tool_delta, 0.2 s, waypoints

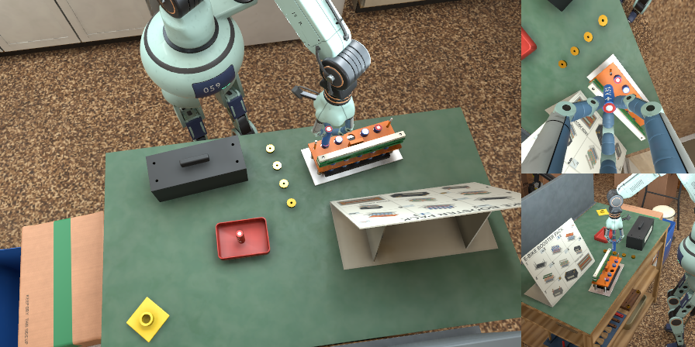R 143 892 499, 0 100 0, 79 0 61, 16, tips 0 -14 146, 14 10 146, -14 8 146. Base. Camera 1097, -3 92 39, 100 3 0

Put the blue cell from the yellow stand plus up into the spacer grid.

R492561500499500487485t499508496i489494494m508495496 B500500500
